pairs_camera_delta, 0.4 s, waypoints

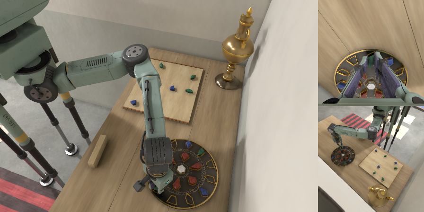R -4 277 743, 0 65 76, -65 -58 49, 17. Base. Camera 794, 0 -65 -76

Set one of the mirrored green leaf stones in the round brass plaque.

position x=+0 y=+6 z=+7 rotation rx=+0.0 ry=+0.3 rz=+0.4 grip=-17
